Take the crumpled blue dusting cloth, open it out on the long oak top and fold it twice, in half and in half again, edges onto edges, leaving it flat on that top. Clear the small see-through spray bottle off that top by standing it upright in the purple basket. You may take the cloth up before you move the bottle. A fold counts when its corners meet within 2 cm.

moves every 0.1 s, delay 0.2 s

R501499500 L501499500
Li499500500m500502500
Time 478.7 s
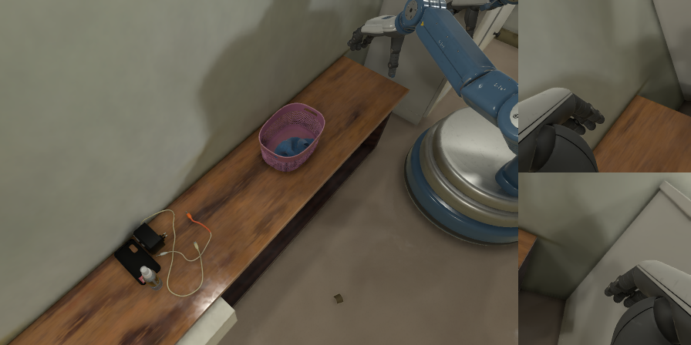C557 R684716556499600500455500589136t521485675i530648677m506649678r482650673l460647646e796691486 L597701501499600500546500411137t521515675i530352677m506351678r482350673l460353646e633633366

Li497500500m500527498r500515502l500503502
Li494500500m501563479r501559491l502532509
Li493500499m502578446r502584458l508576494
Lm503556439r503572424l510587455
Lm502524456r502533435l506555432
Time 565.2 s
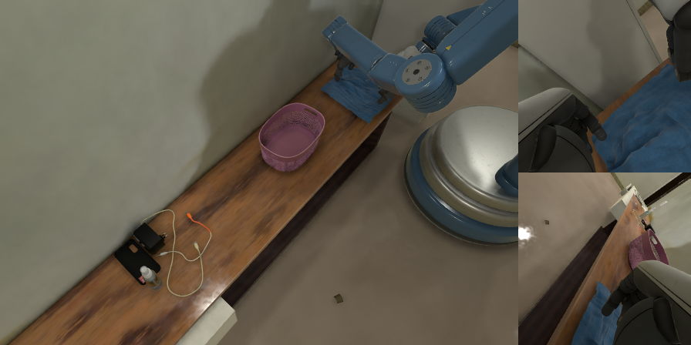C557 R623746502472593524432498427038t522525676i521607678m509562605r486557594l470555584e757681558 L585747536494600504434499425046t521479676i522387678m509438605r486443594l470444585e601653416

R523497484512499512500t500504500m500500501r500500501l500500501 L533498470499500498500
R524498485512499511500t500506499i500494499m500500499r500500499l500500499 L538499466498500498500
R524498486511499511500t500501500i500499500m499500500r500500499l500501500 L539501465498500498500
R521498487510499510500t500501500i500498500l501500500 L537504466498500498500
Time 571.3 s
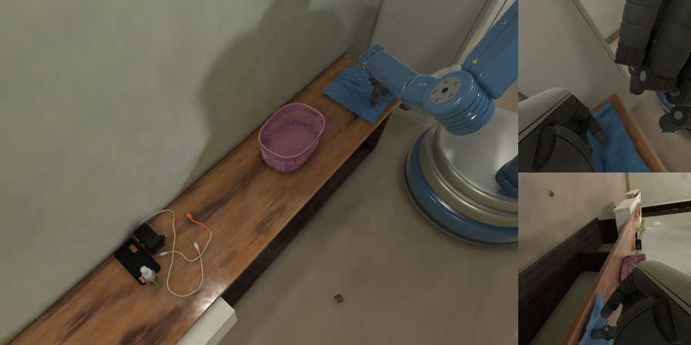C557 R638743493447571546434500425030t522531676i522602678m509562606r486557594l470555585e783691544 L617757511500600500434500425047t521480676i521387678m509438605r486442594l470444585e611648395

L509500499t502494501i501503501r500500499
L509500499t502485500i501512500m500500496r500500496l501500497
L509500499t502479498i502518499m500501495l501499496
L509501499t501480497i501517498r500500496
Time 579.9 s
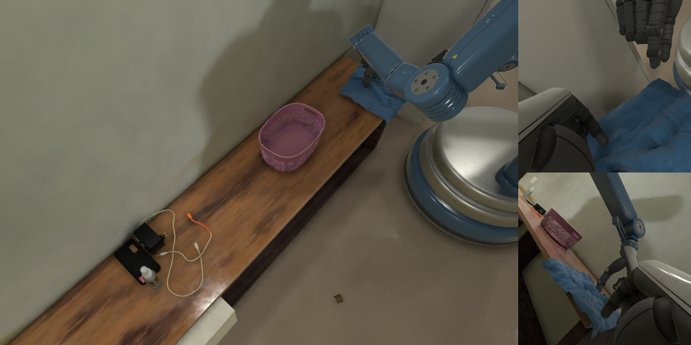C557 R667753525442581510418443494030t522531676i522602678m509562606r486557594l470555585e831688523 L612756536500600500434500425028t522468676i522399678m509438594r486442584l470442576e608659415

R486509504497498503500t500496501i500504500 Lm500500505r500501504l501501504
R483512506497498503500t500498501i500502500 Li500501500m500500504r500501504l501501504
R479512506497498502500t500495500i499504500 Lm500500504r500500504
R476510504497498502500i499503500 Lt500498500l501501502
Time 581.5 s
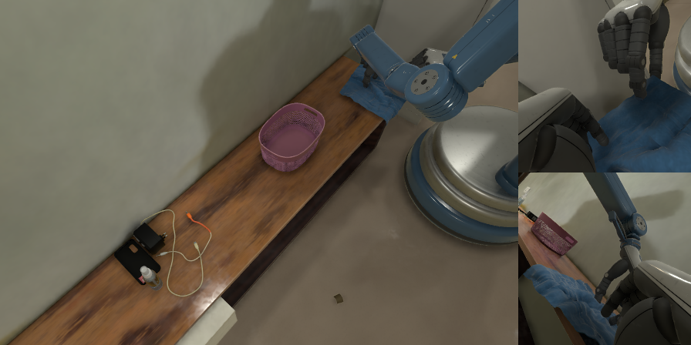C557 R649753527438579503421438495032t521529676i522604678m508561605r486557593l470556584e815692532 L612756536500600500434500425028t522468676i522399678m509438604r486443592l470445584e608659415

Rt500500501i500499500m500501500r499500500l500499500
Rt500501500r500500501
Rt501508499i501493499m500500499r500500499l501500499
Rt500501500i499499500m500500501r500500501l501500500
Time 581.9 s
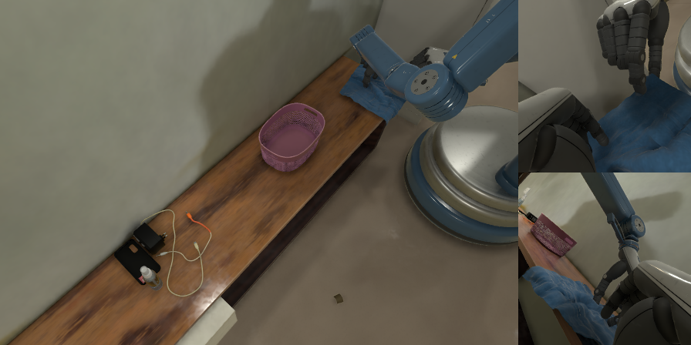C557 R650752527438579503421438495029t521531677i522602678m509562604r486557593l469555584e816692533 L612756536500600500434500425028t522468676i522399678m509438604r486442592l470445584e608659415

Rt500503500i500497500r500501500
Rt499495501i499503501r500500501
hold
Rt500499500i500499500
R500499499502500498500i500498500
R499498499503499496500t500504500i500496500
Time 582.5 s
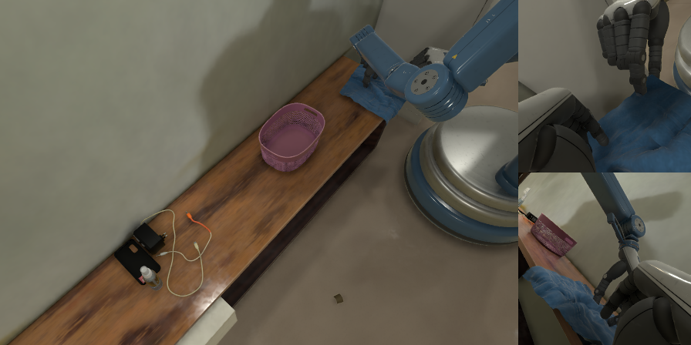C557 R650752527438579503421438495027t521533677i522601678m509562605r486557594l470555584e816692533 L612756536500600500434500425028t522468676i522399678m509438604r486442592l470445584e608659415

R498497499503499496500t500506499i500495499r500500499
R499498500503500496500t500501500i500498500r500501500
R499499499503500496500t500502500i499497500r500500501
R499498499504500496500t500503500i499497500r500500501
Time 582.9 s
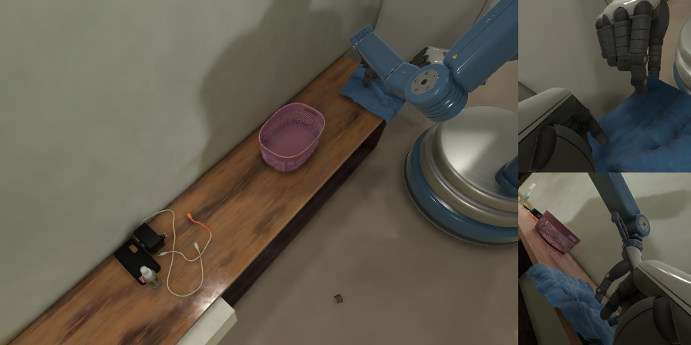C557 R649752527443582506418443492021t522537676i522597678m509562605r486557593l470555584e814692534 L612756536500600500434500425028t522468676i522399678m509438604r486442592l470445584e608659415

R498499500504499496500t500504500i499495500
R499499498503499496500t500504500i500494500
R498499499503500496500t500503500i500495500e494499508
R499499499503500496500t500503500i501494500
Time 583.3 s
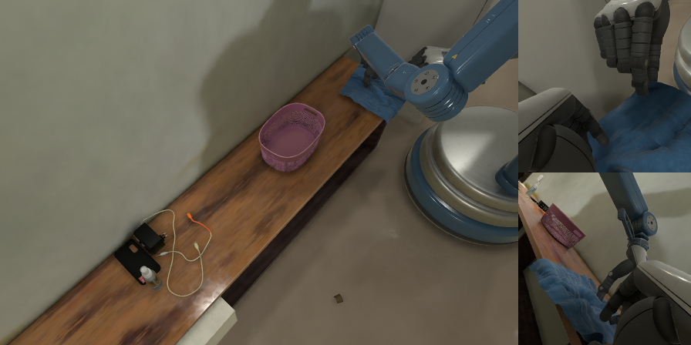C557 R649752527447584510415448489016t522540676i521593678m509562605r486557594l470555584e813692536 L612756536500600500434500425028t522468676i522399678m509438604r486442592l470445584e608659415

R498500500504499496500t499503500i500495500
R499501499503499496500t499504500i500494500
R499501499503500496500t500504500
R499501499503500496500t500504500i500494500
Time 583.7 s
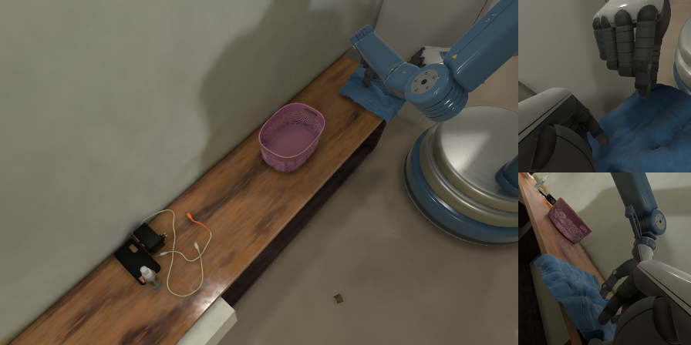C557 R648753527451586514413453486010t521543676i522587678m509562605r486557594l470555584e810691538 L612756536500600500434500425028t522468676i522399678m509438604r486442592l470445584e608659415

R498501499504499496500t500504500i501494500
R498501499504499496500t500504500i501494500
R499501499503500496500t500504500i501494500
R500501499502500497500t500499500i500494500
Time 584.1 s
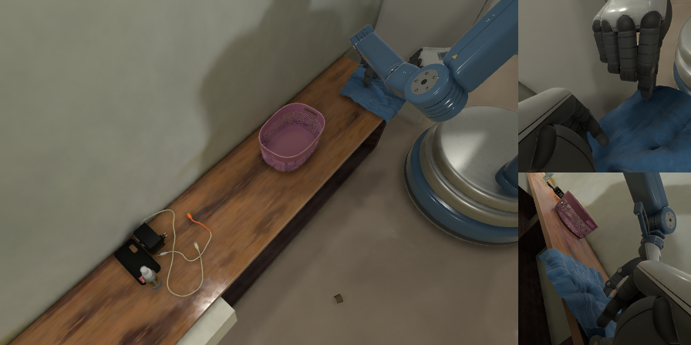C557 R648754527456588517410459484002t521548676i523581679m509562605r486557594l470555584e807691539 L612756536500600500434500425028t522468676i522399678m509438604r486442592l470445584e608659415

Ri501494499
Ri501493498
Rt501509498i501492497m500500499r500500498l500500499
Rt502518495i502486495m500500495r500500496l500501497
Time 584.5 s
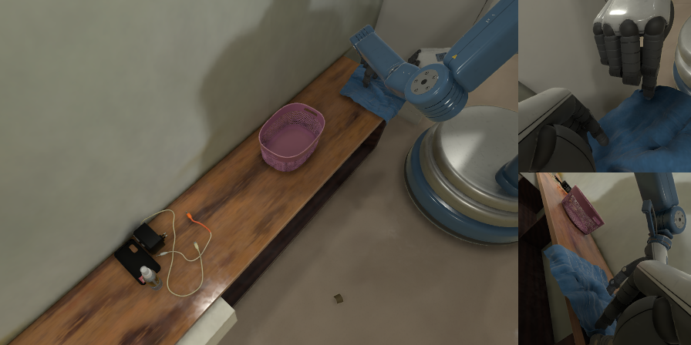C557 R647754527459589520409462483000t521548676i524571677m509562605r486557594l470555584e806692540 L612756536500600500434500425028t522468676i522399678m509438604r486442592l470445584e608659415

Rt502524492i503481492r500500496l501501496
Rm500500495r500500496l501501496
Rt501517495i502487495m500500496r500500496l501501496
Rt501511497i501493497m501500496r500500496
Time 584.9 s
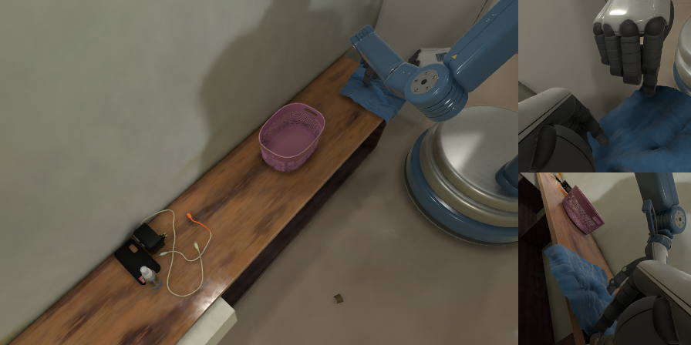C557 R648755527459589520409462483000t521551676i524570677m509562600r486557589l470556580e806692540 L612756536500600500434500425028t522468676i522399678m509438604r486442592l470445584e608659415

Rm501500496r500501496l500501497 L503502500500501500500
R500499500m500500496r500501496l500501497 L504501502500502500500t499501500i499499500m500500501r500500501
Rt501512497i502491497m500500496r500501496l500501497 L505501504500504500500t499502500i499498500m500500502l500500501
Rt501514496i502488496m500500496r499501496l500501497 L506501505501504499500t500502500
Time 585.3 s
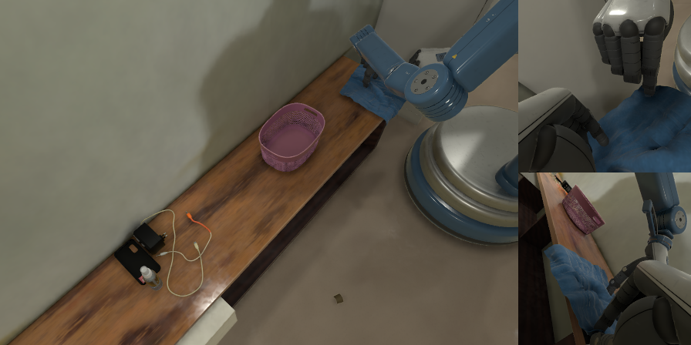C557 R648755527459589520409462483000t521551676i524571677m509562594r486558584l470558576e806692540 L612756536499600500433499426028t521468676i522400678m509438604r486443593l470445584e608659416

Rt502516495i503486495m500501496l500501497 L506501504501504499500t500502500i500497500
Rt502519494i503484494r499502498l500501498 L506501504500504500500i500498500
Ri503483493m500502498r500502498 L504501503500504500500t500499500
Rt502522493i502481492 L503501502i499500500
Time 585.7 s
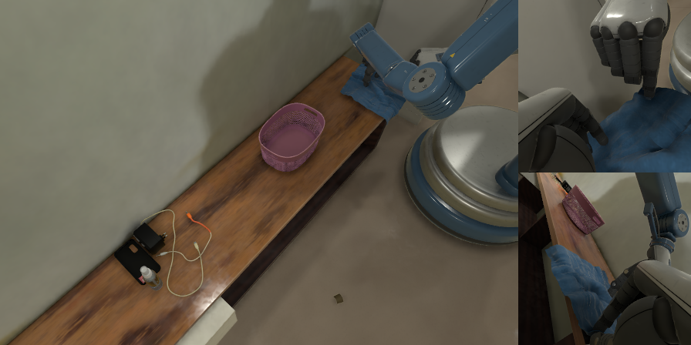C557 R647754527459589520409462483000t521551677i526570678m509563590r486559581l469559573e806691540 L614756538499600500429499430033t521472677i522397678m509438605r486442593l470445585e608660419

Rt502524492i502479491r500502499 Lt500498500
Lt500496500i500502500
Rt503524492 Lt501492499i501506499m500500497r500500497l501500498
Rt503525492i504478491 Lt500489499i501509499m500501495r500500496l501499496
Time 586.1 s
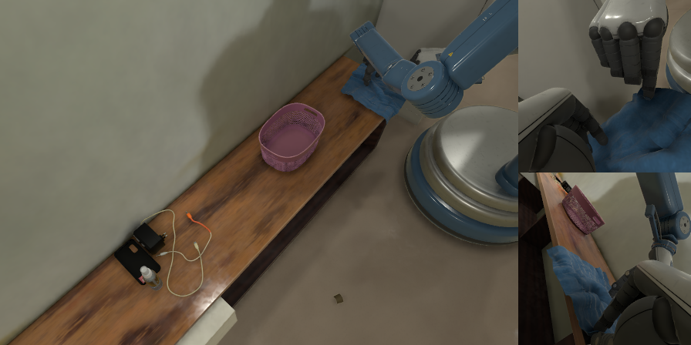C557 R647754527459589520409462483000t520551677i524570677m509564589r486561580l469559572e806692540 L614756539499600500428500431032t521471677i521397678m509438605r486442593l470445585e607661420

Lt500492499r500500496
Rt503526491 Lt500496500i500503500m500500495r500500496l501499496
Rt502519494i502485494 Lm500500495r500500496l500499497
Rt502514496i502490496m500500499r499501499l500500499 Lt500500501i499499500r500499496l500499497
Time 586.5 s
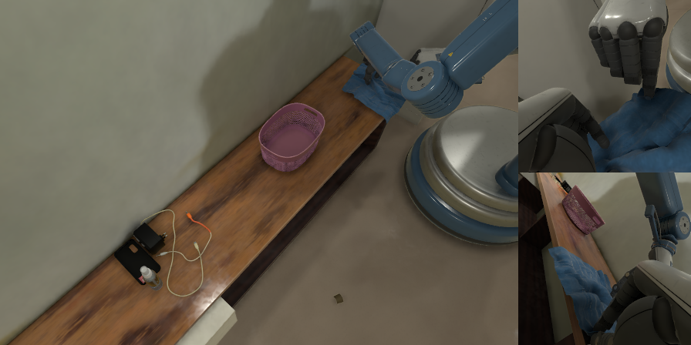C557 R647754527459589520409462483000t520552677i524569677m509564589r486561580l469559572e806692540 L614756539500600500428500431020t522463676i522405677m509439599r486442588l470443580e607661420

Lm500499499r500499498
Lm500499502r500499501l500500501
Rl501500500 Lt500504500i500497501m500500504r500500503l500501502
Rm500500501 Lt500509500i500494501m500500503l500501502
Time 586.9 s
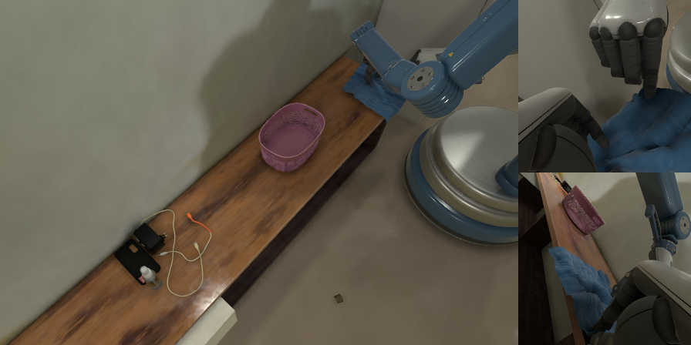C557 R647755527459589520409462483000t521551677i525569677m509564588r485562579l468559572e806692540 L614756539500600500428500431021t521463677i522403677m509438597r486442586l469443578e607661420

Lt500510500i500494501m500500503r500500503l500500502
Lt500510500m500500503r499500503l500500502
Li499496500m500500503l500500502
Lm500500503r500500503l500500502
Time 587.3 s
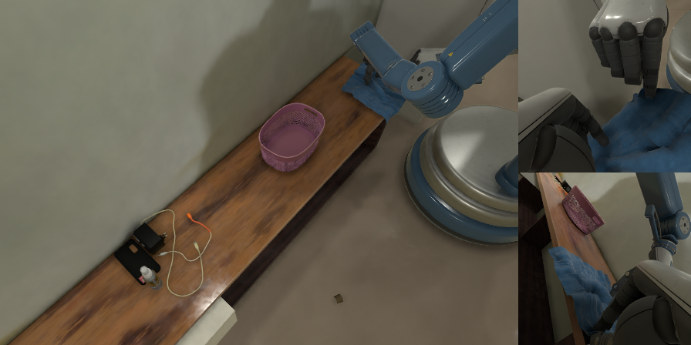C557 R647755527459589520409462483000t521551677i525569677m509564589r485562579l469559572e806692540 L614756539500600500428500431032t521472676i522399678m509439601r486442590l469443581e607661420

Lt500502501m500500503l501500502
Lm500499503r500501502
Lt500501501r500501502l501501501
L500498500i500501500l501501501
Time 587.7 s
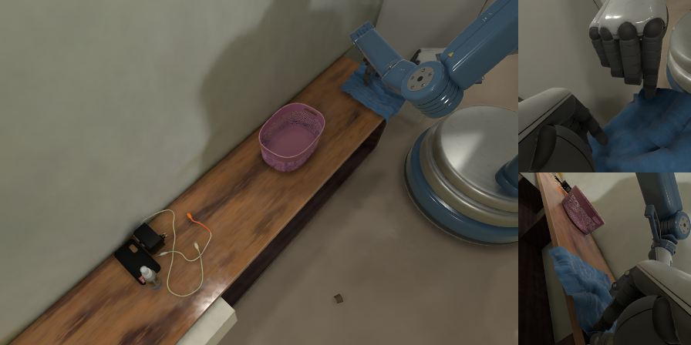C557 R647754527459589520409462483000t521551677i525569677m509564589r485562579l469559572e806692540 L614756539500600500428500431035t521473677i521396678m509439605r486442593l469443583e607661420

L500496500t500500501
L501493502500500500500t500499500
L502489505499500502500t500497500i500501500l500500501
L502486511497499504500t500501499i500498500
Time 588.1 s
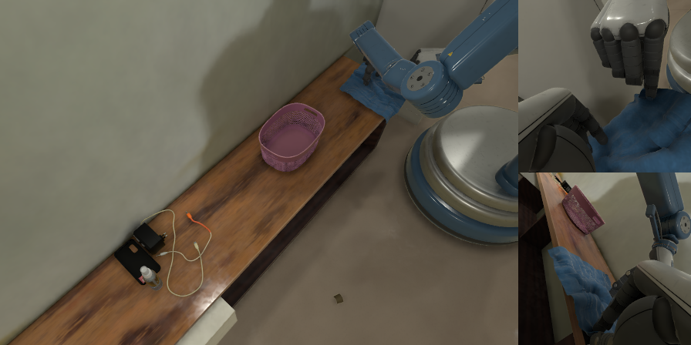C557 R647755527459589520409462483000t521551677i525569677m509564589r485562579l469559572e806692540 L614755539500600500428500431035t521473677i521396678m509438605r486443594l470444584e607660420

L502485517494499507500t500505499i500494500
L503487523492498510500
L505490526490498513500
L506494529489497515500
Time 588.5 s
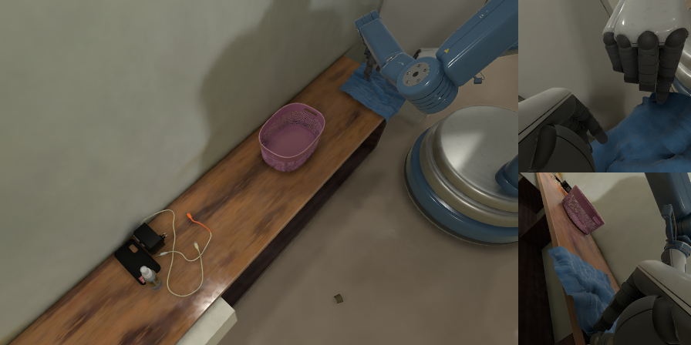C557 R647755527459589520409462483000t521551677i525569677m509564589r485562579l469559572e806692540 L614750545491599493429488430041t521476676i521391678m509438606r486443594l470444585e605661426

L505496530488497517500
L506499530488498517500
L506502530488499517500
L506507529488500516500
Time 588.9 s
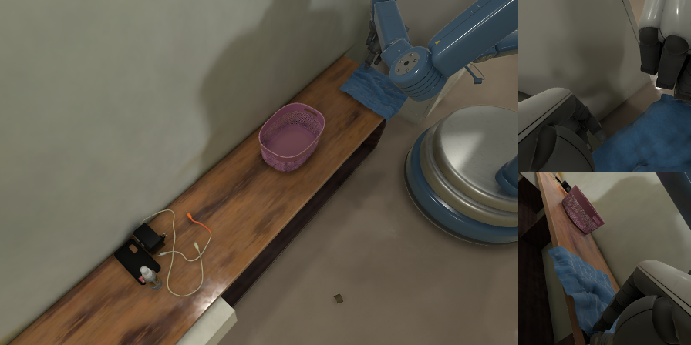C557 R647755527459589520409462483000t521551677i525569677m509564589r485562579l469559572e806692540 L615749556471593476438462431042t521477676i521390678m509438606r486443594l470444585e606667445

L505509526489501514500
L505509521491502511500
L503507515494502508500
L503505509496501505500
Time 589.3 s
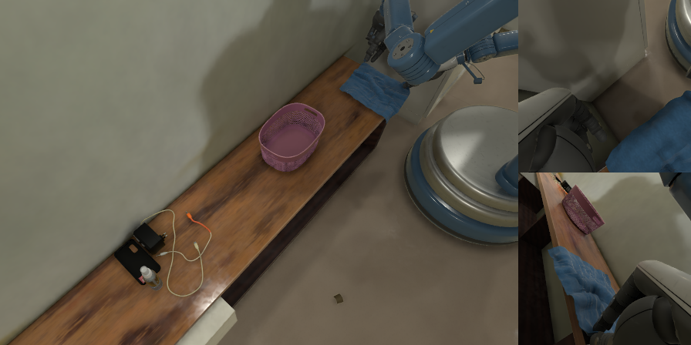C557 R647755527459589520409462483000t521551677i525569677m509564589r485562579l469559572e806692540 L616752565455580462447441439042t521477676i521390678m509438606r486443594l470444585e611672466

hold
L502500501500500501500
hold
hold
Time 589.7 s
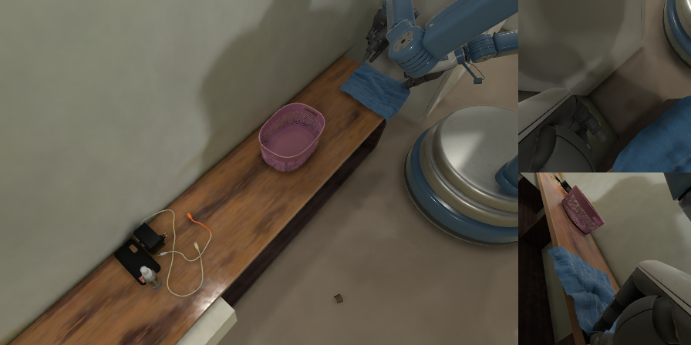C557 R647755527459589520409462483000t521551677i525569677m509564589r485562579l469559572e806692540 L616753568451577459449436442042t521477676i521390678m509438606r486443594l470444585e613673472

L499503497499501501500
L498507494497501503500
L496513491496500504500
L496516491496500504500
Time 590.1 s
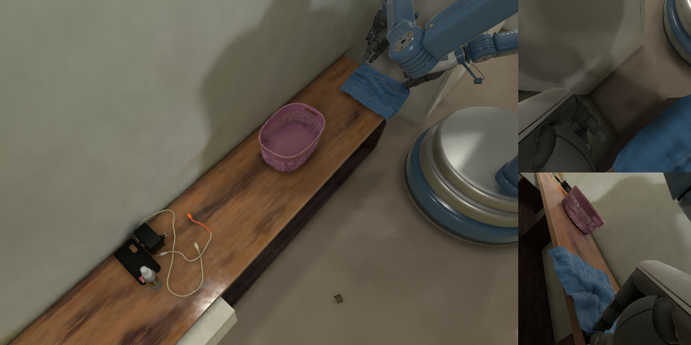C557 R647755527459589520409462483000t521551677i525569677m509564589r485562579l469559572e806692540 L615755566448574457450433444042t521477676i521390678m509438606r486443594l470444585e614673472

L496517491496500504500
L498516494497501503500
L499512497
L500508498500500501500
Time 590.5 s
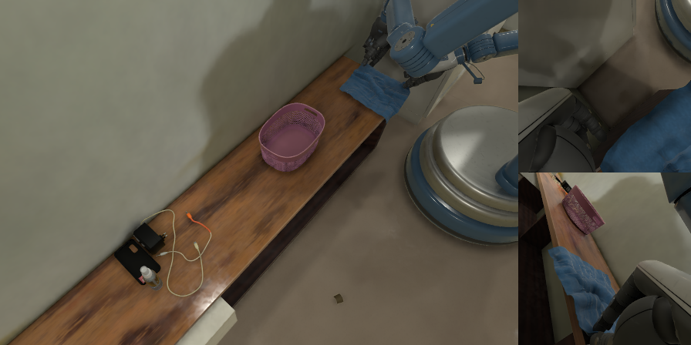C557 R647755527459589520409462483000t521551677i525569677m509564589r485562579l469559572e806692540 L613762563445569453454428448042t521477676i521390678m509438606r486443594l470444585e615674473

L500503499
hold
hold
hold
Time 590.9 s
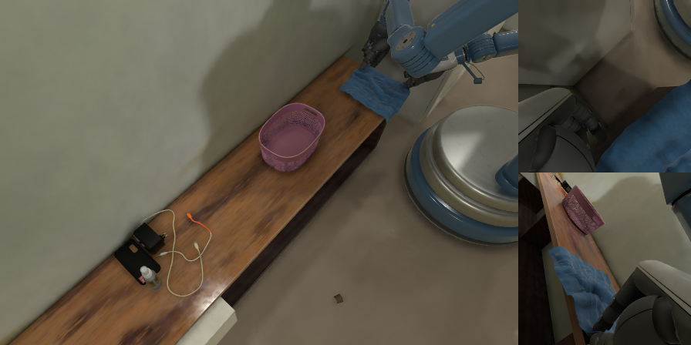C557 R647755527459589520409462483000t521551677i525569677m509564589r485562579l469559572e806692540 L613764563445569453454428448042t521477676i521390678m509438606r486443594l470444585e616674474

hold
L501499500
hold
L501500500
L502499501
L504499503
L506499505
L506500506
